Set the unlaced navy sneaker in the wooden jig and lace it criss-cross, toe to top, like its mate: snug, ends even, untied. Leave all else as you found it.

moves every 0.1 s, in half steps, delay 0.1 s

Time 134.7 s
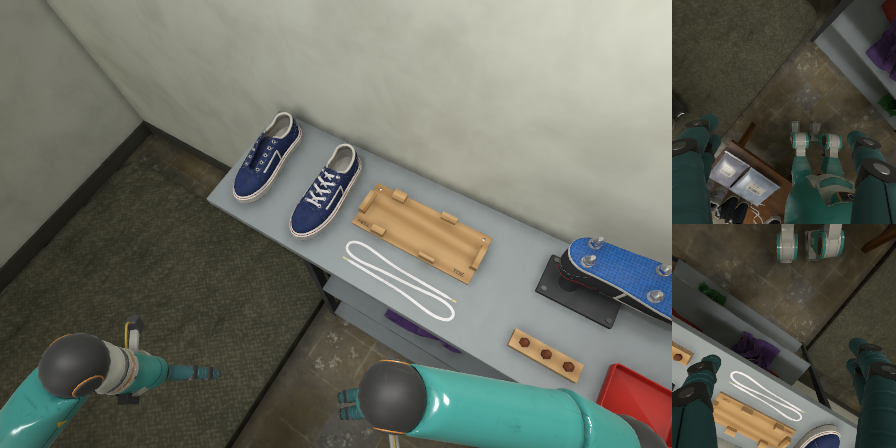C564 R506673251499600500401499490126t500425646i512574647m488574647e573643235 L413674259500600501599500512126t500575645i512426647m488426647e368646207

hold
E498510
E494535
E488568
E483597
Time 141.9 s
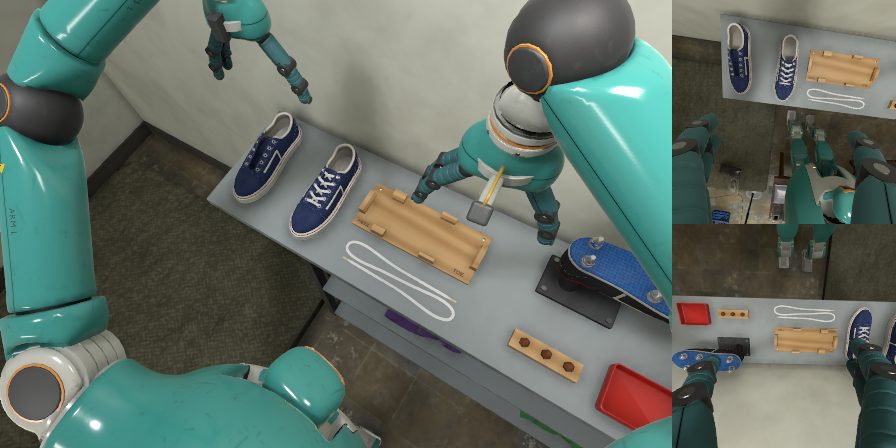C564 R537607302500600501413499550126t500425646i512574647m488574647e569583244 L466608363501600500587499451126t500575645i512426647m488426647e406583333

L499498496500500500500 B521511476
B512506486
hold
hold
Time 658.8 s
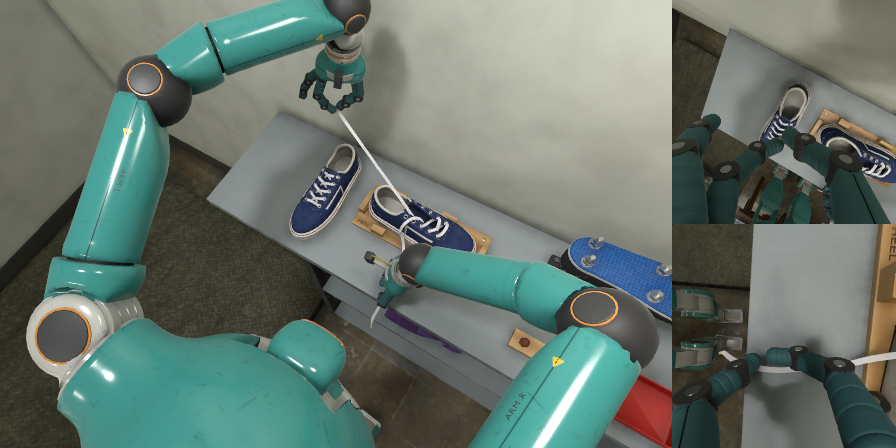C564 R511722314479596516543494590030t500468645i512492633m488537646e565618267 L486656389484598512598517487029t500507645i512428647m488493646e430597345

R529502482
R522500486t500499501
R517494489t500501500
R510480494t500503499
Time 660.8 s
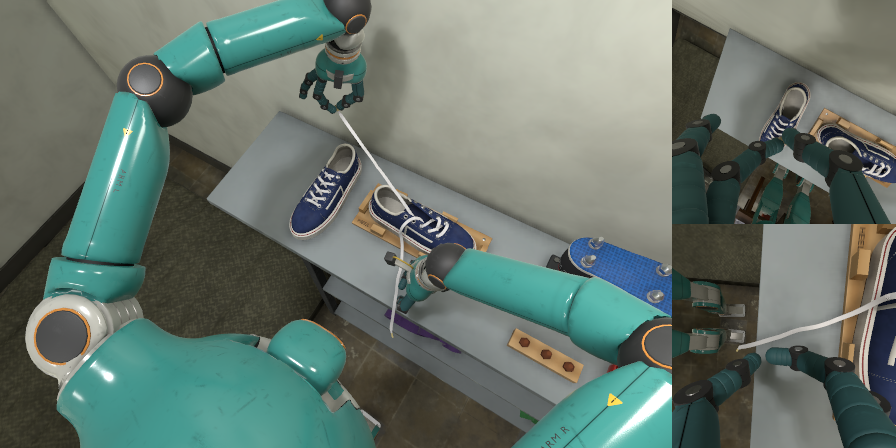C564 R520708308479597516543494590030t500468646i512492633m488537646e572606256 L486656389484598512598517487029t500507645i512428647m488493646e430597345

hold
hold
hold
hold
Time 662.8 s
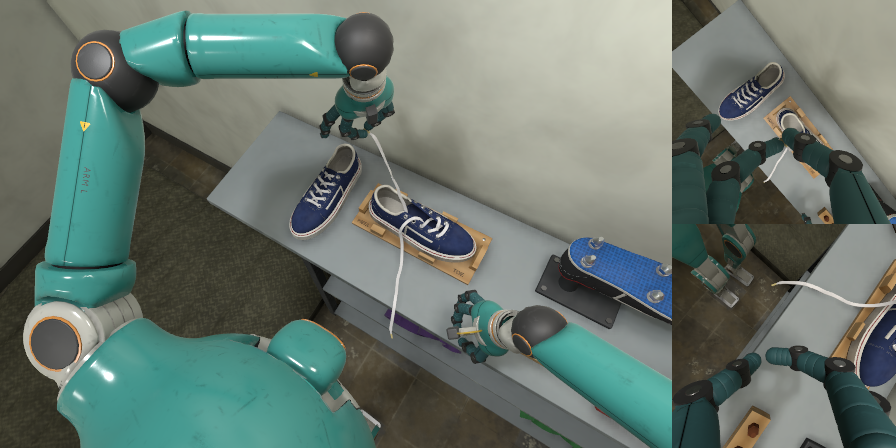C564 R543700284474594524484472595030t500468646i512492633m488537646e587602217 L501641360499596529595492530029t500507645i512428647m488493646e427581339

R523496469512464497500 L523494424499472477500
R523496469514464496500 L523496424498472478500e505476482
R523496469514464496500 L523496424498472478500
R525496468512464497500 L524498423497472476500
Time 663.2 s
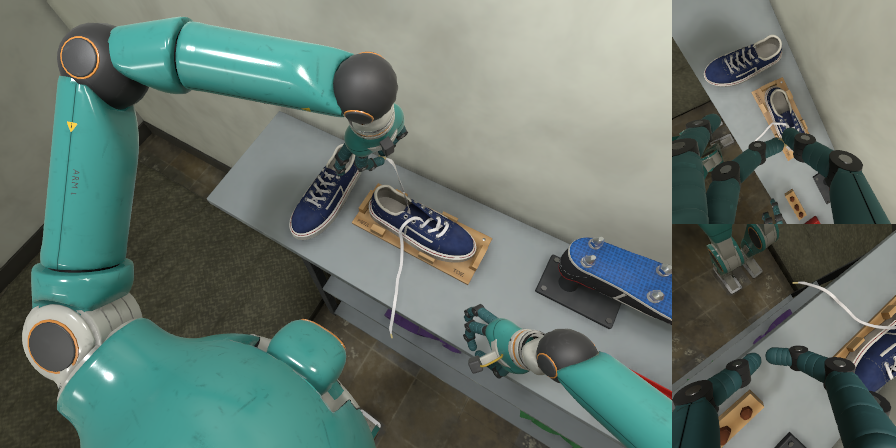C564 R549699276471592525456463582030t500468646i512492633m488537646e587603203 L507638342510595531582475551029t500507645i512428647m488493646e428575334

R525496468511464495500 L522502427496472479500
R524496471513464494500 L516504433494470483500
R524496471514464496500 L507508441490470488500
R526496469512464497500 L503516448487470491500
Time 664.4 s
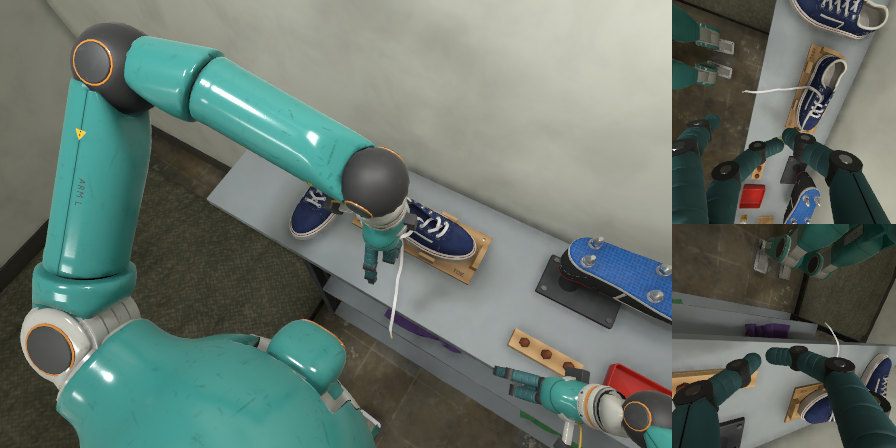C564 R564696257460589523412456518030t500468646i512492633m488537646e583604180 L509648309510599514528484595029t500507645i512428647m488493646e437574331

R504500495502494499500 L498504494
R502500499
hold
hold
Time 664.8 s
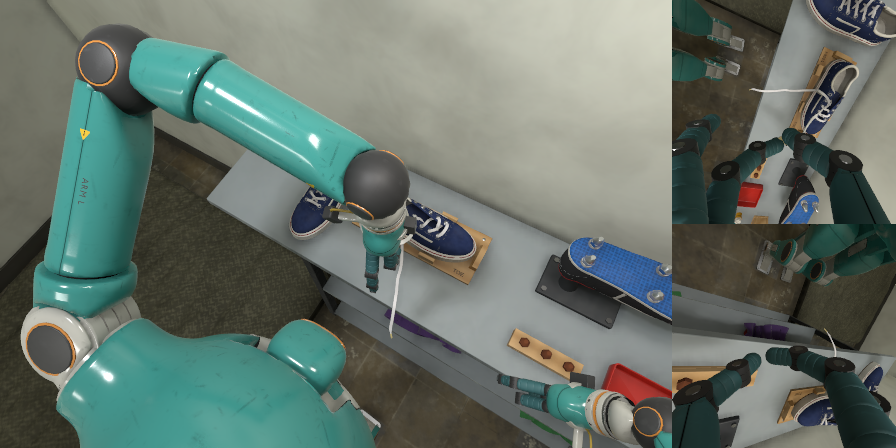C564 R565696255460589523411456513030t500468646i512492633m488537646e583604180 L509649308510599511525487596029t500507645i512428647m488493646e437574331

L500500500
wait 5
L494512499497500502500
L486526497493500504500
L475548497487500509500e497522518
L465566496480500513500
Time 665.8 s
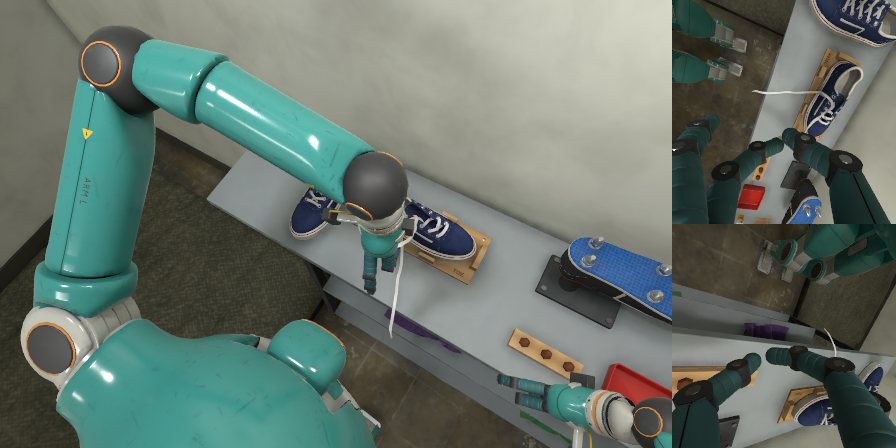C564 R565696255460589523411456513030t500468646i512492633m488537646e583604180 L507651308508599509525489596029t500507645i512428647m488493646e437576332

L458582494476500518500
L454588491476500518500
L453594490476500518500
L458596489476500515500
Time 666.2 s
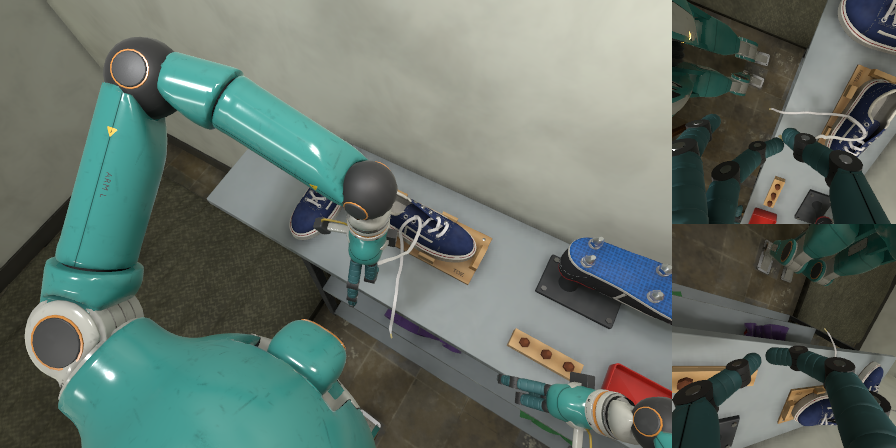C564 R565696255460589523411456513030t500468646i512492633m488537646e583604180 L497671306495599490525511596029t500507645i512428647m488493646e436589341

L465598489481500512500
L473600487488500508500
L482600483
L490600480
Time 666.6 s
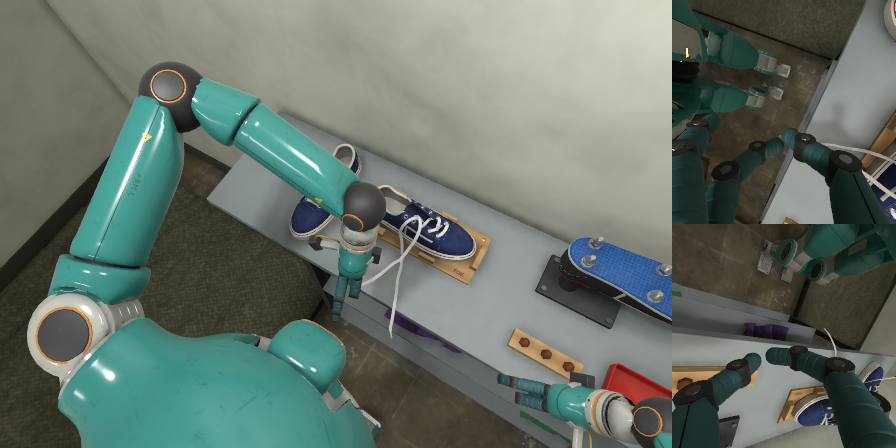C564 R565696255460589523411456513030t500468646i512492633m488537646e583604180 L490692303487597478524524594029t500507645i512428647m488493646e438604345

L493598481502500499500e531550497
L493596485503500498500
L495586489
L497574492
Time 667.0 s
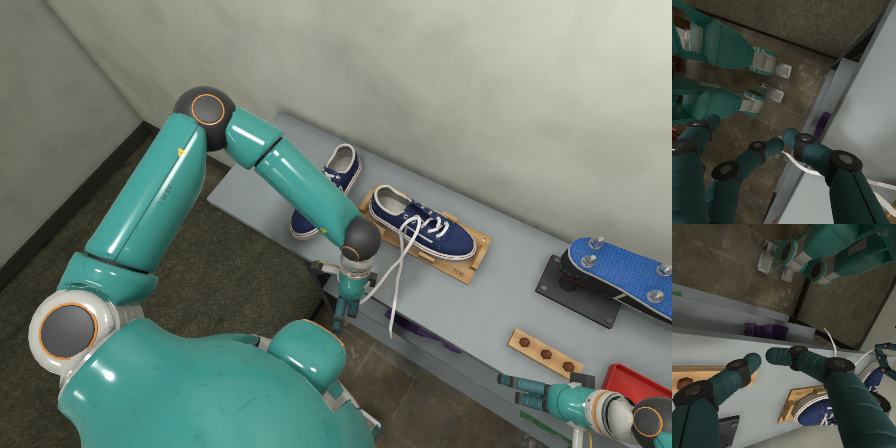C564 R565696255460589523411456513030t500468646i512492633m488537646e583604180 L488713299488597480524523594029t500507645i512428647m488493646e444615344

L500558496
L500546500
L500532500
L500520500
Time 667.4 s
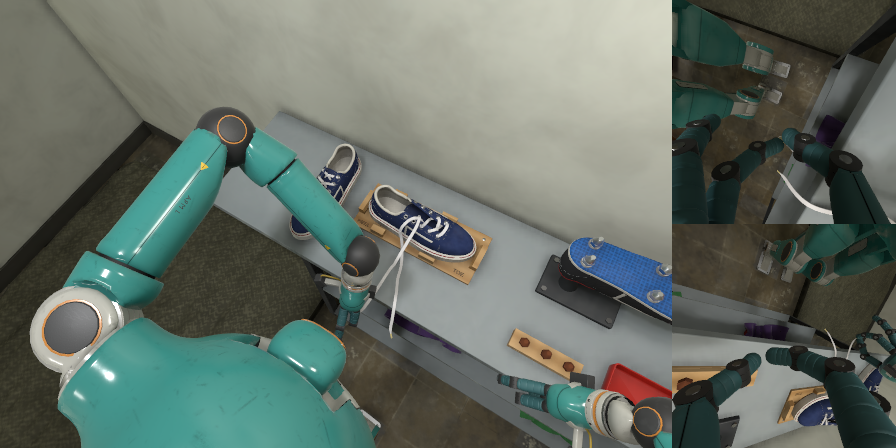C564 R565696255460589523411456513030t500468646i512492633m488537646e583604180 L488725298488597480524523594029t500507645i512428647m488493646e447623343

L500510500
hold
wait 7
Lt500503499m500495501
hold
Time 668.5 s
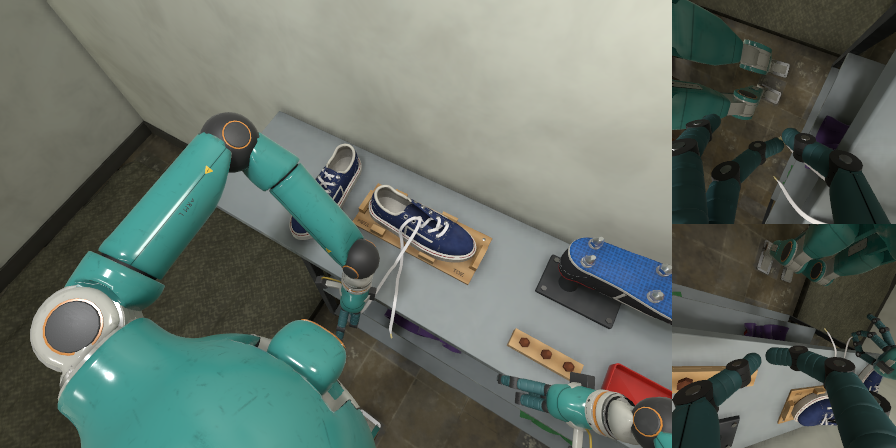C564 R565696255460589523411456513030t500468646i512492633m488537646e583604180 L488727298488597480524523594029t500507645i512428647m488493646e447624343

Lt500504499
Lt500505500m500495501
Lt500506500
Lt500507501m500497500
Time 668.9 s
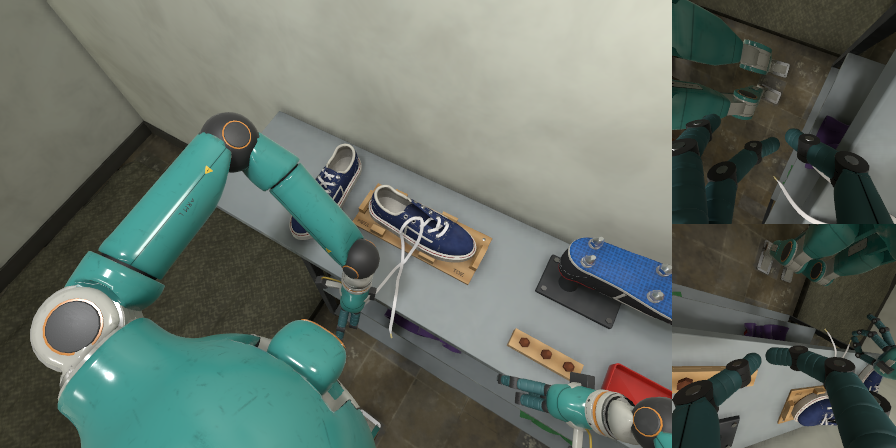C564 R565696255460589523411456513030t500468646i512492633m488537646e583604180 L488727298488597480524523594037t500512644i512428647m488487647e447624343

Lt500507501
Lt500508501
Lt500507501
Lt500507501
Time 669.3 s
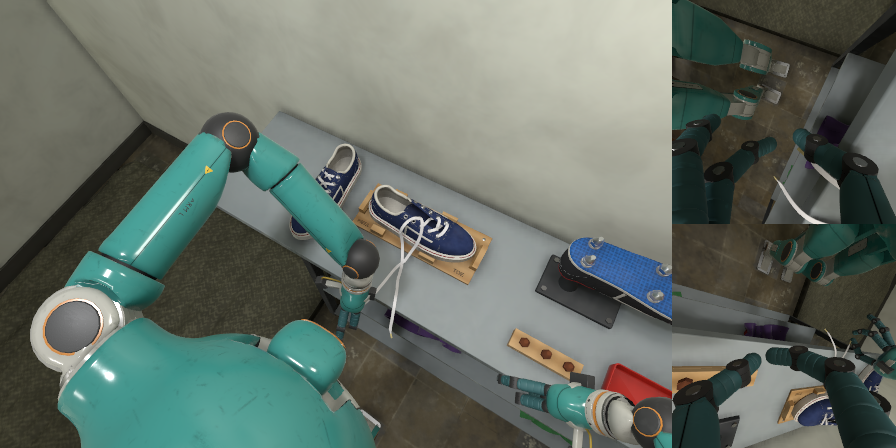C564 R565696255460589523411456513030t500468646i512492633m488537646e583604180 L488727298488597480524523594046t500520645i512428647m488485647e447624343

Lt500507500
Lt500507500
Lt500507500
L500494500t500507500
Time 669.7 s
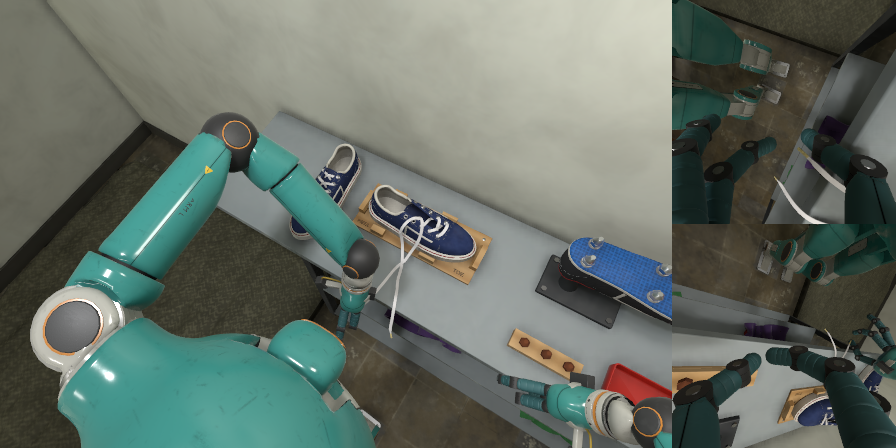C564 R565696255460589523411456513030t500468646i512492633m488537646e583604180 L488727298488597480524523594055t500528646i512428647m488485647e447624343

L501486502
L503474505
L503464508t500501500
L500450512500502500500
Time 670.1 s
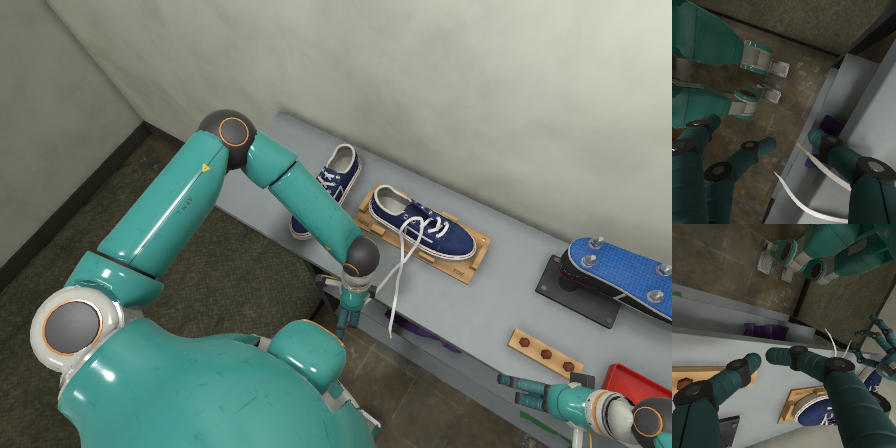C564 R565696255460589523411456513030t500468646i512492633m488537646e583604180 L488724299488597480524522594060t500534646i512428647m488485647e446622343

L498440515499506498500
L497442514500512496500
L499452510498520494500
L502464506498528494500
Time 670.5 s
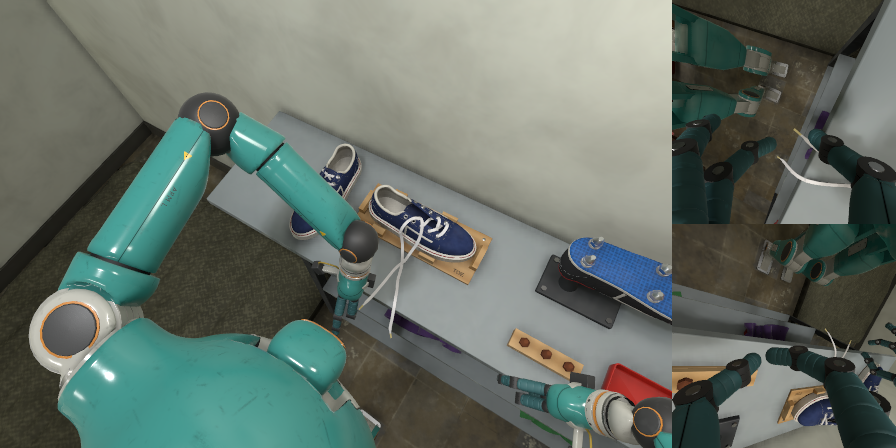C564 R565696255460589523411456513030t500468646i512492633m488537646e583604180 L488711302489598481531522593060t500534646i512428647m488485647e441612345

L505474504497532492500
L506482501496536490500
L507482503498536489500
L507482503498536489500e494488499
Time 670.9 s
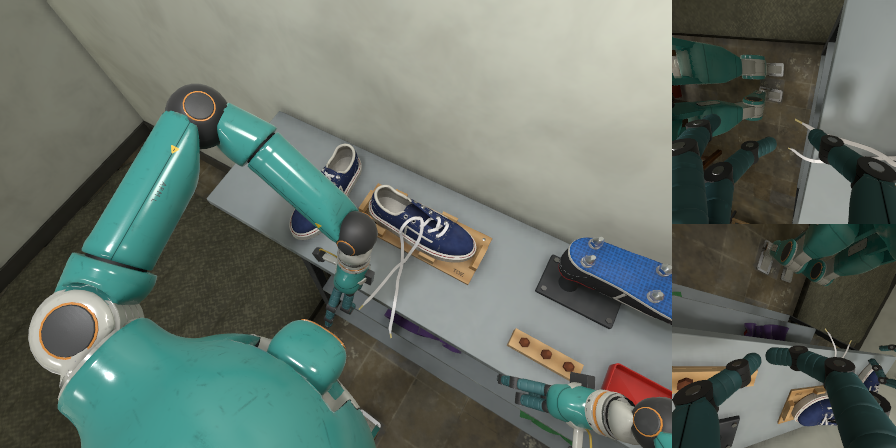C564 R565696255460589523411456513030t500468646i512492633m488537646e583604180 L489706302490598481551521583060t500534646i512428647m488485647e439611346

L507482503498536489500
L506482501498536489500
L506486501498536489500
L506486501499536491500
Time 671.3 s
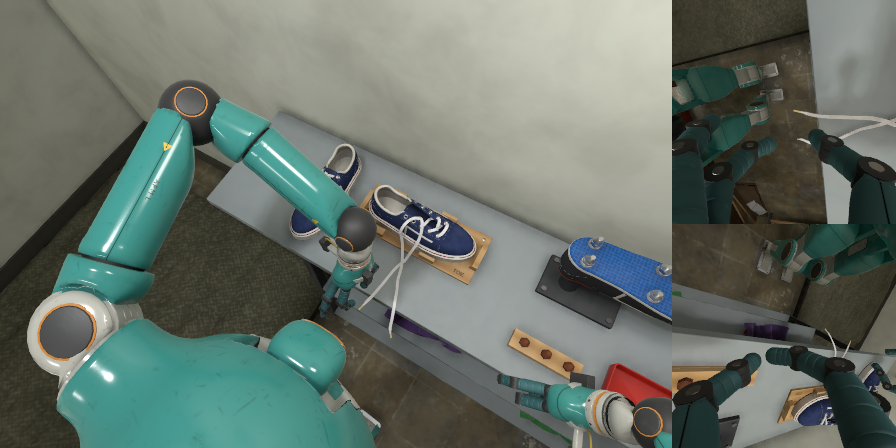C564 R565696255460589523411456513030t500468646i512492633m488537646e583604180 L491702303494598482575516564060t500534646i512428647m488485647e437609346

L506488501499538491500
L507490503499538491500
L507492503499536491500
L507492503499536491500
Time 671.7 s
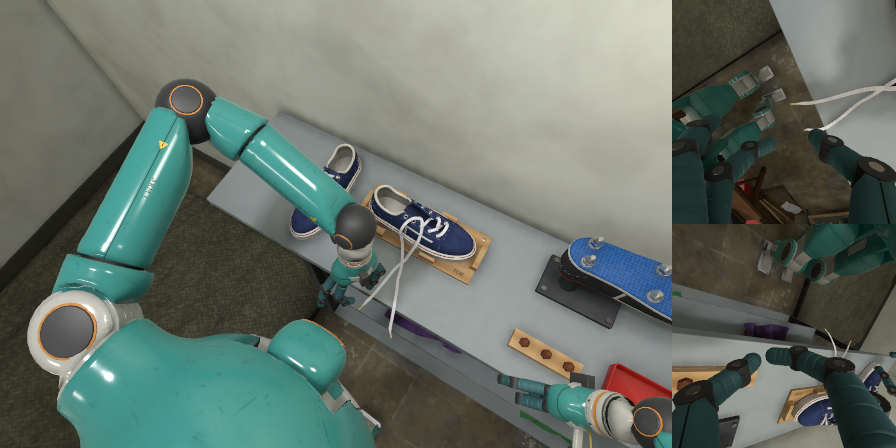C564 R565696255460589523411456513030t500468646i512492633m488537646e583604180 L492699304496599483591511540060t500534646i512428647m488485647e436609346

L506492501501536490500
L506492501501536490500
L506492501499536491500
L506492501499536491500e498494501
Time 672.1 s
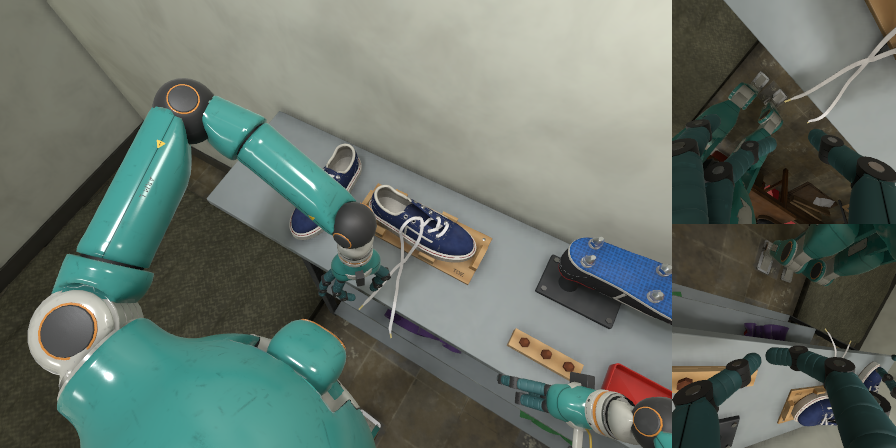C564 R565696255460589523411456513030t500468646i512492633m488537646e583604180 L493698304498599484599504514060t500534646i512428647m488485647e435609347

L507492503501536490500
L507490503502536492500
L507490503502536492500
L506492501502536492500
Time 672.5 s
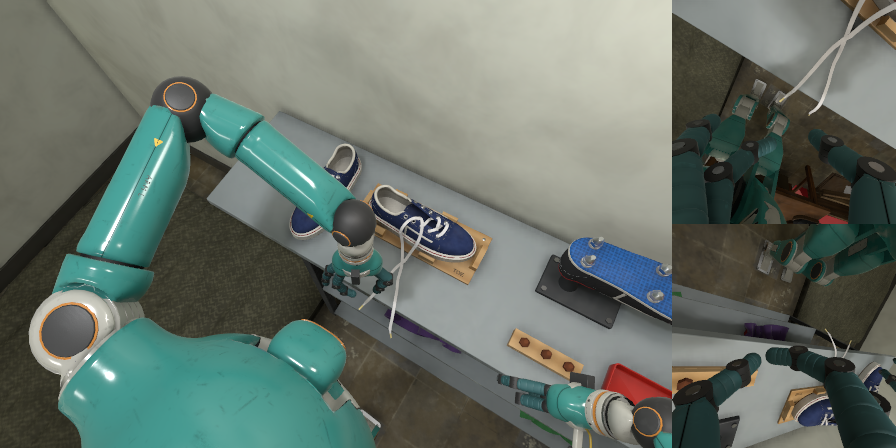C564 R565696255460589523411456513030t500468646i512492633m488537646e583604180 L495696305501599485599497486060t500534646i512428647m488485647e435608347

L506492501502536492500
L507490503502538492500
L506492501502538492500
L506492501502536492500
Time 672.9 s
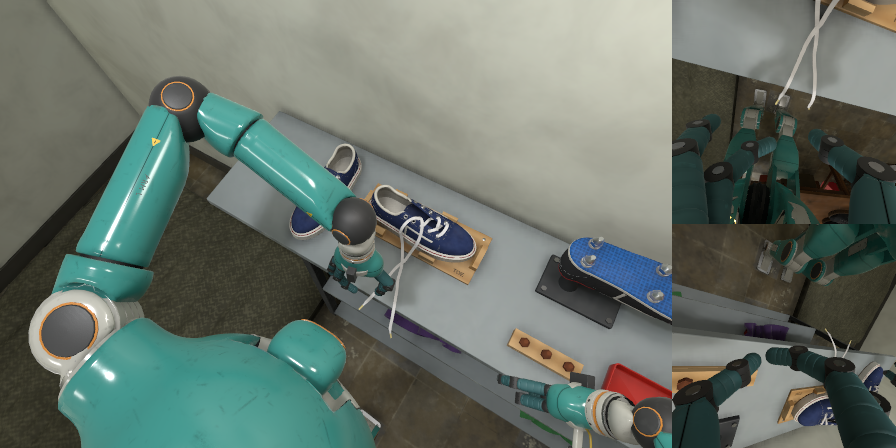C564 R565696255460589523411456513030t500468646i512492633m488537646e583604180 L496694305503599486591492459060t500534646i512428647m488485647e434608347

L506492501502536492500
L507492503502536492500
L505492504503536493500
L505492504505536492500e499492498
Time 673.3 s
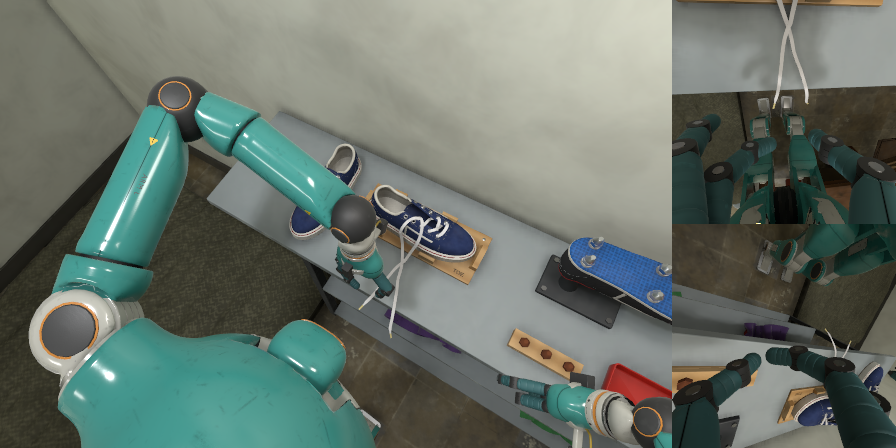C564 R565696255460589523411456513030t500468646i512492633m488537646e583604180 L497692306505599487576488436060t500534646i512428647m488485647e433608347

L506492501505538492500
L506492501505538492500
L506492501505536492500
L507490503505536492500
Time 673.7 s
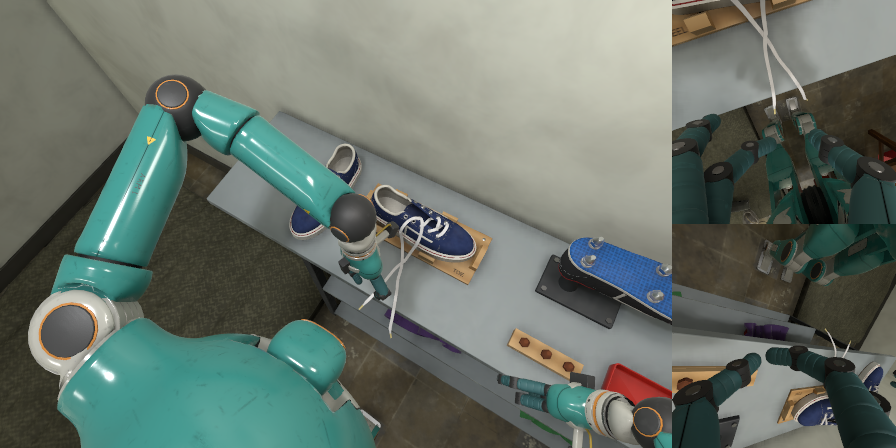C564 R565696255460589523411456513030t500468646i512492633m488537646e583604180 L498690306507599489555487417060t500534646i512428647m488485647e433607347

L507490503503536493500
L507492503503534493500
L506494501503530493500
L504496502501522494500
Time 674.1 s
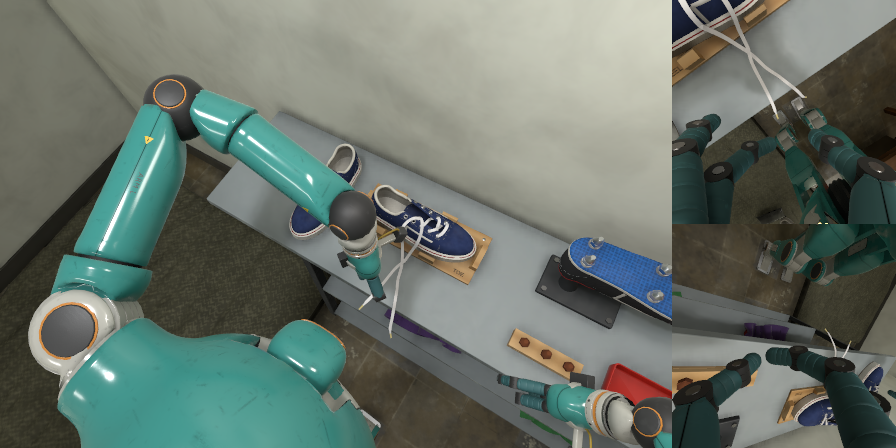C564 R565696255460589523411456513030t500468646i512492633m488537646e583604180 L500688307510599490530487406060t500534646i512428647m488485647e432608347

L501498502502512496500
L501498502502506499500
hold
hold
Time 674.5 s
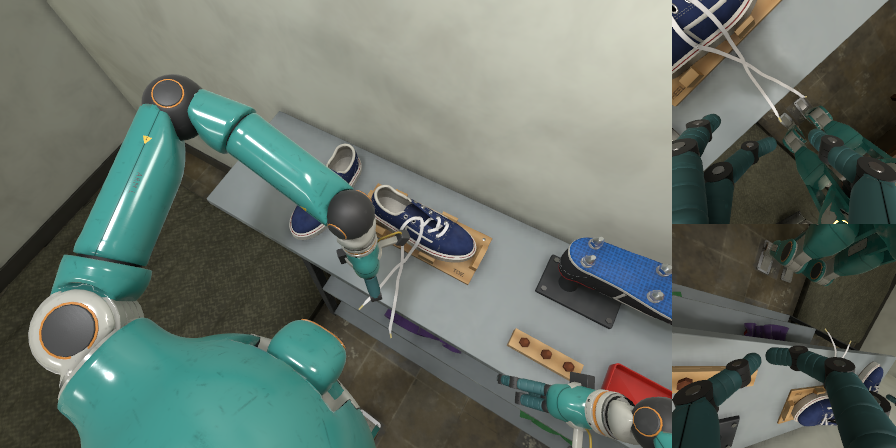C564 R565696255460589523411456513030t500468646i512492633m488537646e583604180 L500688307511599490522488403060t500534646i512428647m488485647e432608347

hold
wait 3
L501512494
L504524491
L506544484e523520495
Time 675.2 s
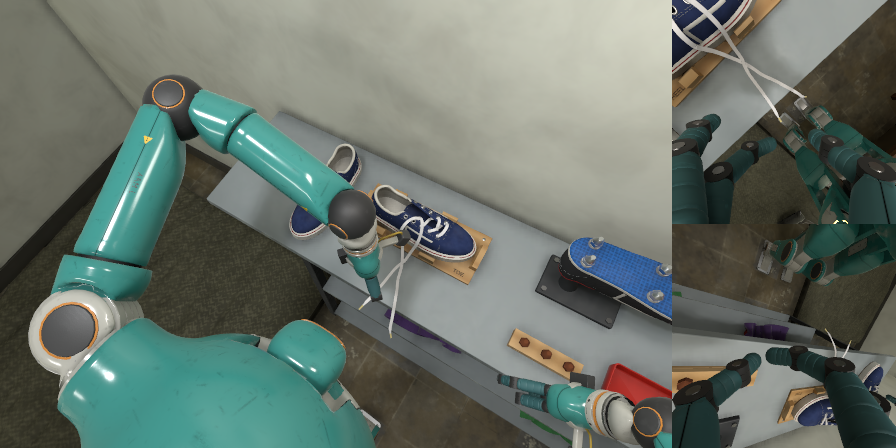C564 R565696255460589523411456513030t500468646i512492633m488537646e583604180 L500689306511599490522488403060t500534646i512428647m488485647e433609347

L510558479
L511566476
L510564475
L509548480
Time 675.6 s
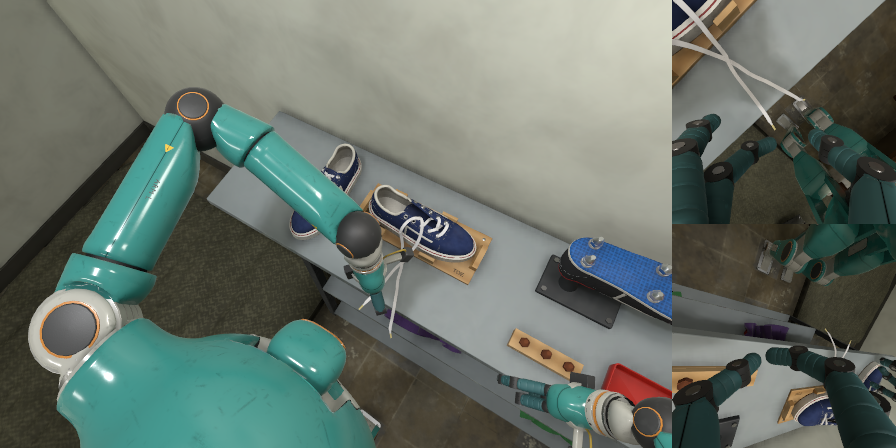C564 R565696255460589523411456513030t500468646i512492633m488537646e583604180 L503702302510599490522488403060t500534646i512428647m488485647e440617346

L504532488
L502516496
hold
L500500500
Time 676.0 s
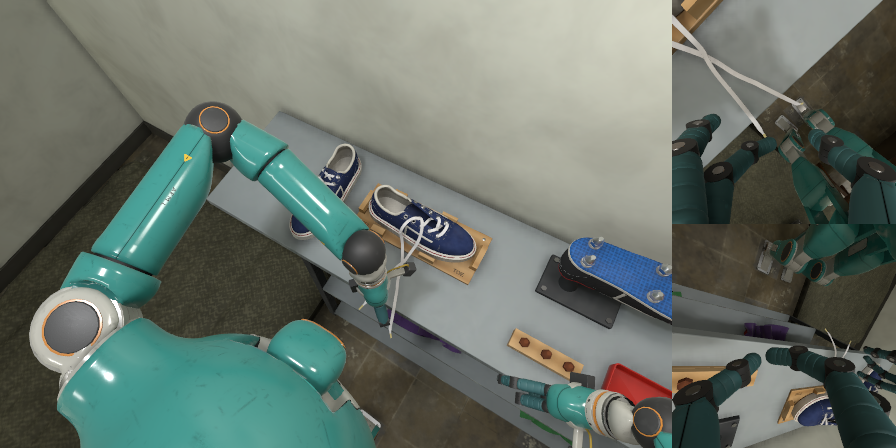C564 R565696255460589523411456513030t500468646i512492633m488537646e583604180 L504708300511599490522488403060t500534646i512428647m488485647e442620345

hold
Lm500505500
Lm500508497
Lm500508497
Lm500508497
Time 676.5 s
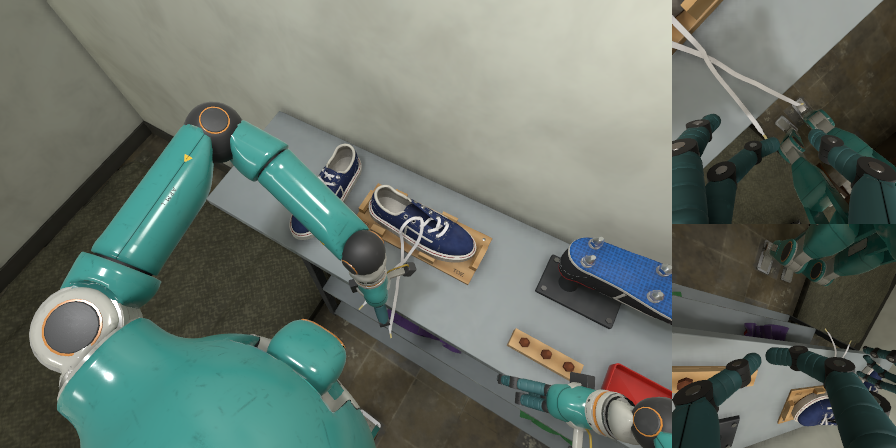C564 R565696255460589523411456513030t500468646i512492633m488537646e583604180 L504708299511599490522488403057t500534646i512428647m488491645e442620345

Lm500508497
Lm500508496
Lm500507496
Lm500506496
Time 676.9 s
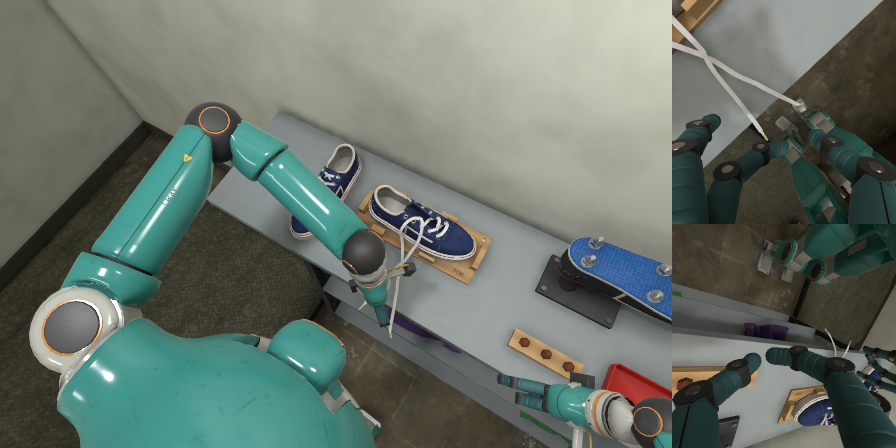C564 R565696255460589523411456513030t500468646i512492633m488537646e583604180 L504708299511599490522488403053t500534646i512428647m488499642e442620345

Lm500505497
Lm500504497
Lm500503497
hold
Lm500502498
Li500499499m500502498
Li500507502m500502497
Li500509503
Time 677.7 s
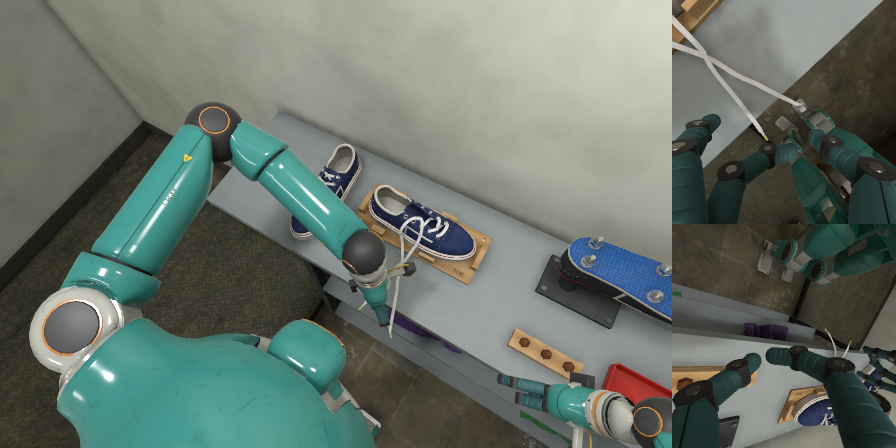C564 R565696255460589523411456513030t500468646i512492633m488537646e583604180 L504708299511599490522488403049t500534646i512429647m488507635e442620345

Lm500501498
Li500507502
hold
hold
Li500502500
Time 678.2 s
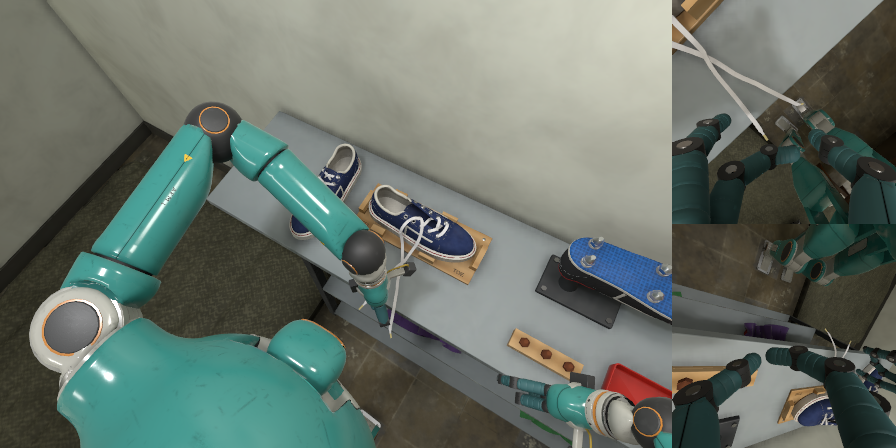C564 R565696255460589523411456513030t500468646i512492633m488537646e583604180 L504708299511599490522488403042t500534646i512441650m488508633e442620345

Li500502500
Li500502500
Li500502500
Li500502500
Li500502500
Li500497498
Li500505500
Li500506501
Li500508501
Li500506500
hold
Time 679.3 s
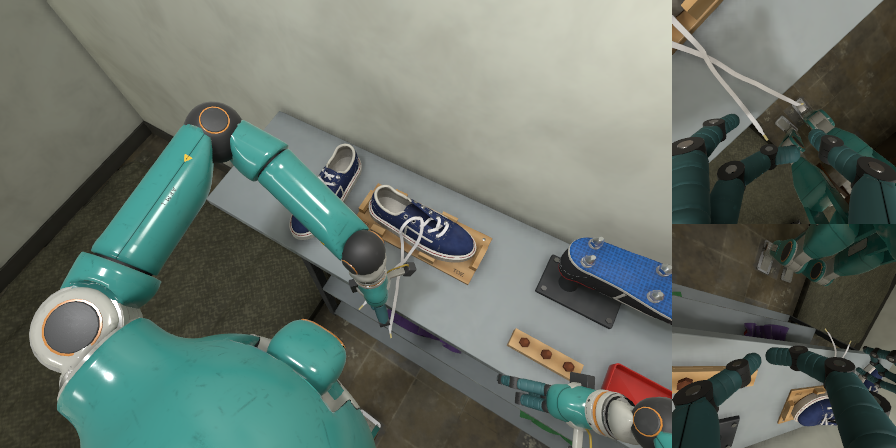C564 R565696255460589523411456513030t500468646i512492633m488537646e583604180 L504708299511599490522488403038t500534646i512449650m488508633e442620345

Li500503500
Li500503500
hold
Li500503499
hold
Li500502499
Li500503499
L500500500500498500500
L501502497500494500500i500503499
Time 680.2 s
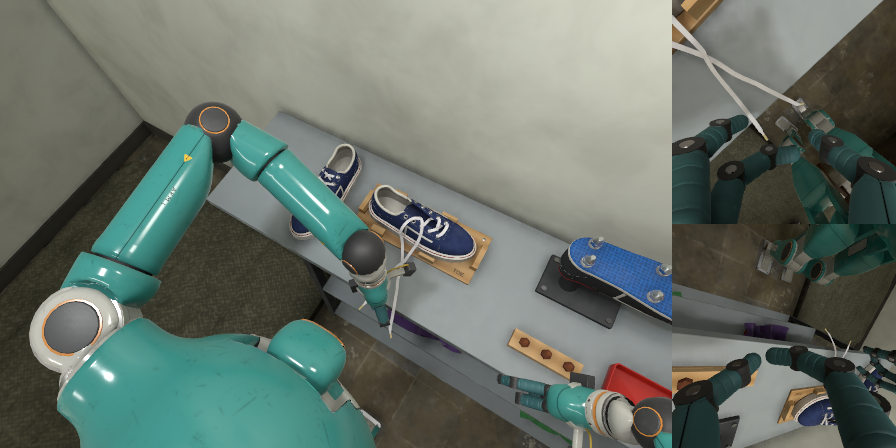C564 R565696255460589523411456513030t500468646i512492633m488537646e583604180 L504708299511599490522488403034t500534646i512457648m488508633e442620345

L502504496503488501500i500503499
L504508491504480502500
L504510488507472503500i500503499
L506512487507466503500
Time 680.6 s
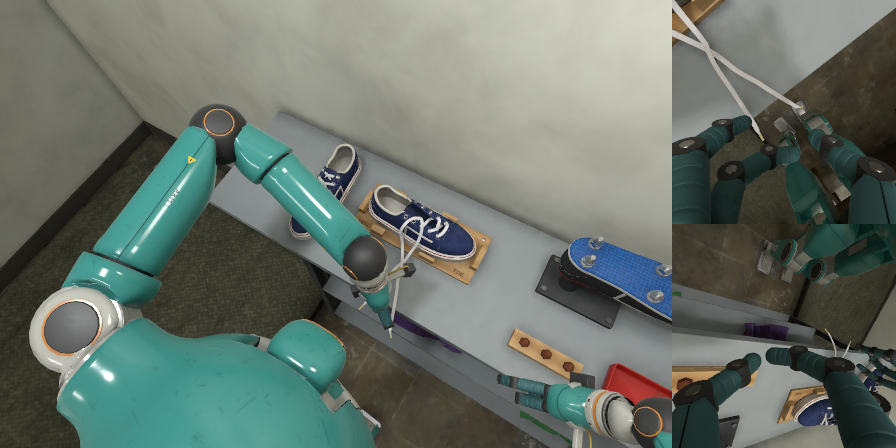C564 R565696255460589523411456513030t500468646i512492633m488537646e583604180 L504709298510599494536491407033t500534646i512460647m488508633e445621344

L506512487507464503500i500503499
L506514487507464503500
L506514487507466503500i500501500e530504483
L506512487507466503500
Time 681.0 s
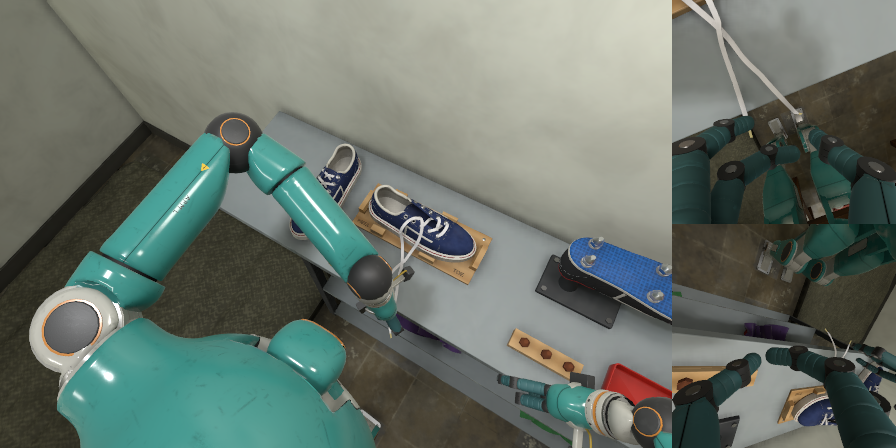C564 R565696255460589523411456513030t500468646i512492633m488537646e583604180 L506712295509600501559496420032t500534646i512462647m488508633e451623340

L506510487507466503500
L506512487507466503500
L506514487507466503500
L506514487507464503500
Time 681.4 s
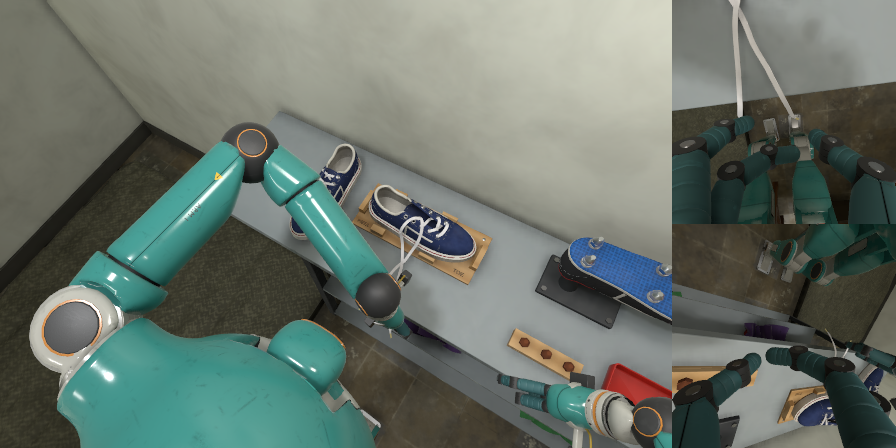C564 R565696255460589523411456513030t500468646i512492633m488537646e583604180 L507715292505600508578501437032t500534646i512462647m488508633e457625337

L506512487507464503500
L506512487507466503500
L506514487507466503500
L506520487507470503500
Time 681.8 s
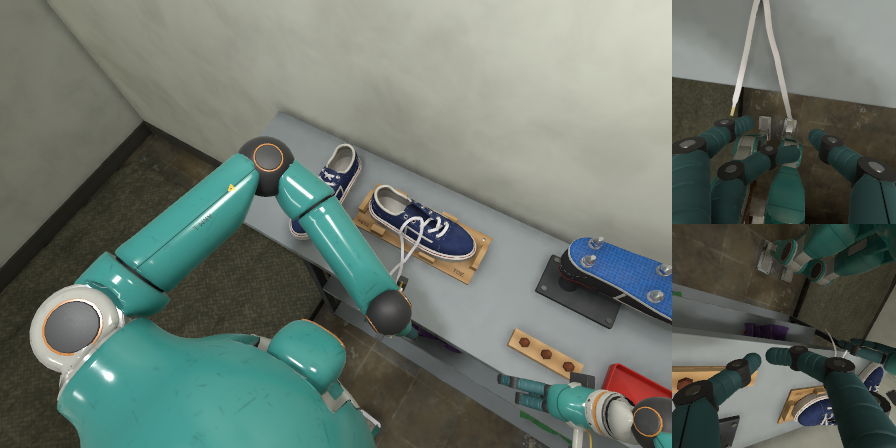C564 R565696255460589523411456513030t500468646i512492633m488537646e583604180 L508718290500599513592505460032t500534646i512462647m488508633e462629332

L506532487505474504500
L502554489504482502500
L498570494
L494564502500498500500
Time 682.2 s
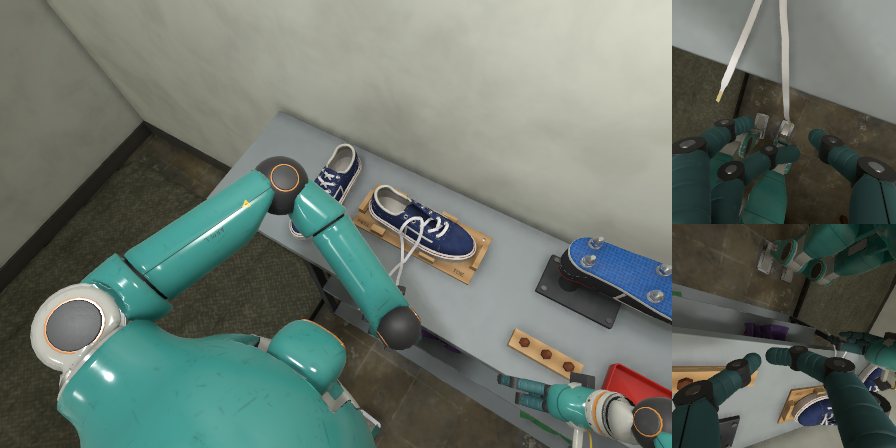C564 R565696255460589523411456513030t500468646i512492633m488537646e583604180 L508729288496599516596508473032t500534646i512462647m488508633e466637327

L490548511
L489532516
L487522517
L491512515
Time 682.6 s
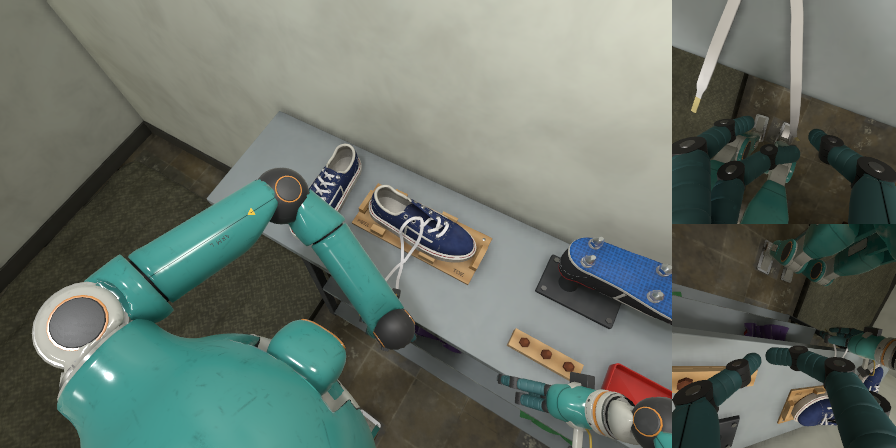C564 R565696255460589523411456513030t500468646i512492633m488537646e583604180 L506737291496599516596508474032t500534646i512462647m488508633e464641328

L493508512
hold
hold
hold
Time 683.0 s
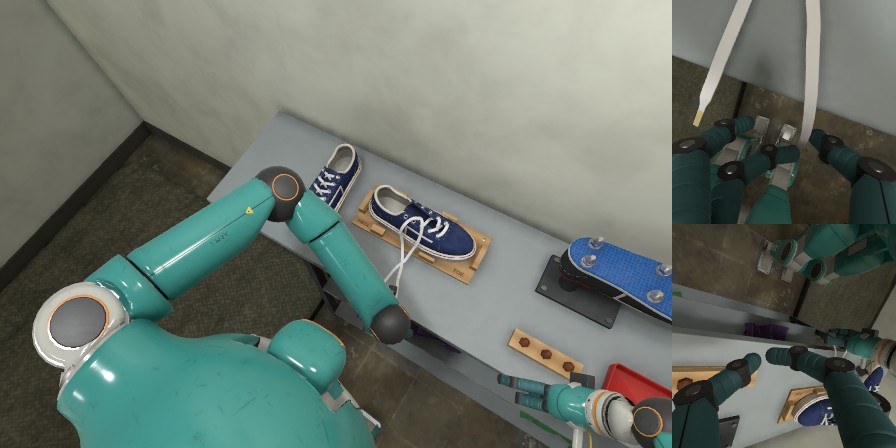C564 R565696255460589523411456513030t500468646i512492633m488537646e583604180 L505738292496599516596508474032t500534646i512462647m488508633e463642329

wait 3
Lt500496501
hold
Lt500496501
Lt500495501
Lt500495500
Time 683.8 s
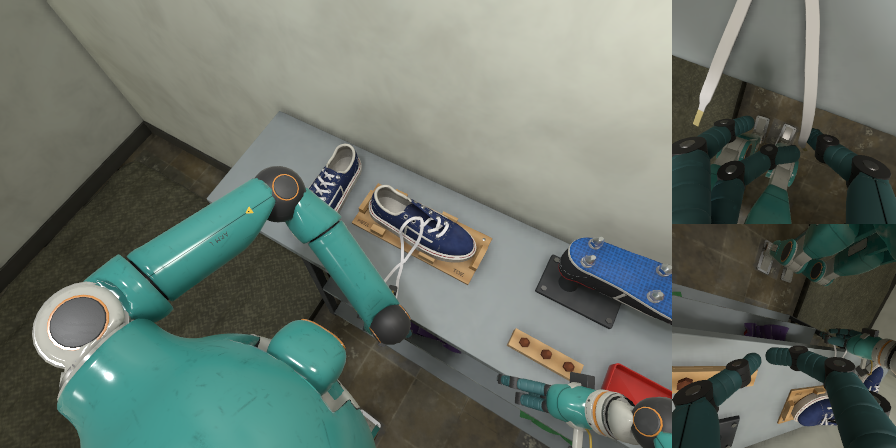C564 R565696255460589523411456513030t500468646i512492633m488537646e583604180 L505738292496599516596508474027t500529647i512462647m488508633e463642329

Lt500494500
Lt500494500
Lt500494500
Lt500494499
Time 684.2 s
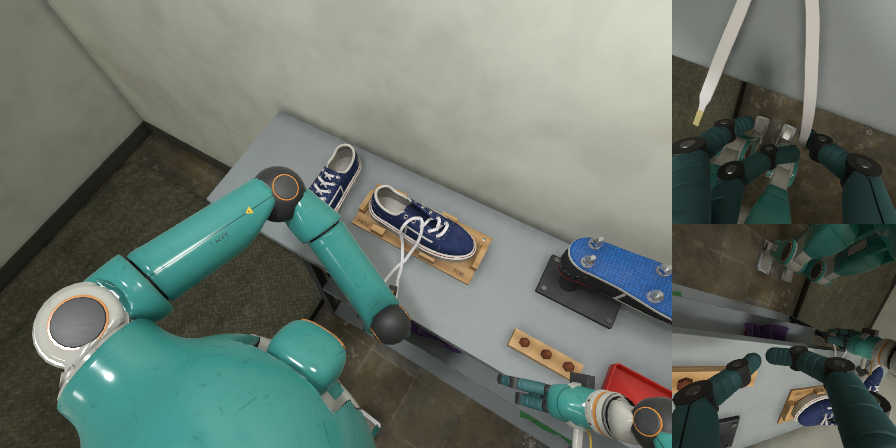C564 R565696255460589523411456513030t500468646i512492633m488537646e583604180 L505738292496599516596508473021t500523647i512462647m488508633e463642329

Lt500493499
Lt500493499
hold
hold
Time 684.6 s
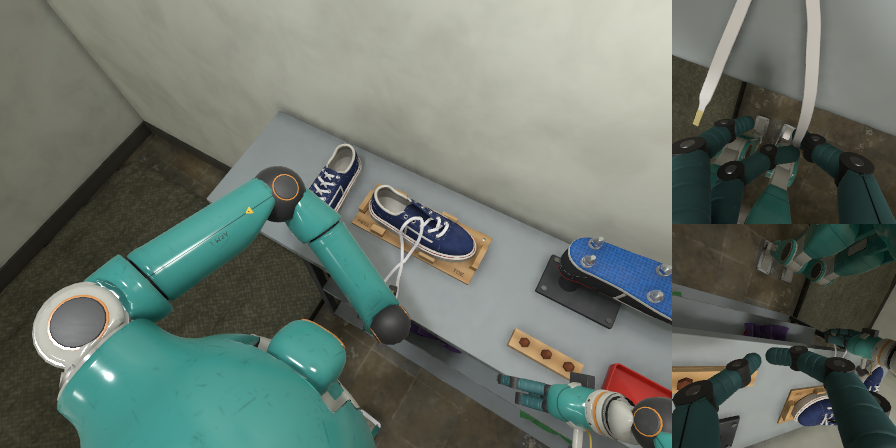C564 R565696255460589523411456513030t500468646i512492633m488537646e583604180 L505738292496599516596508473014t500516646i512462647m488508633e463642329

hold
R508494497
R518484495
R532472491 L504496495497500499500
R545462485 L509494492494498502500
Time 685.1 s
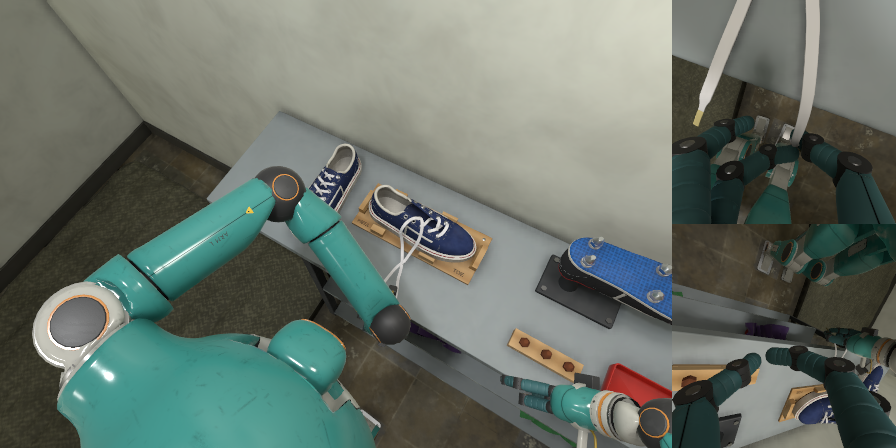C564 R567693255460589523411456513030t500468646i512492633m488537646e582603178 L505737292496599515596508473013t500515646i512462647m488507633e463642329

R558452482 L515488486489498505500
R564448481 L520484480485498507500
R560450483 L529478475480498506500
R551458484 L534476469475498502500
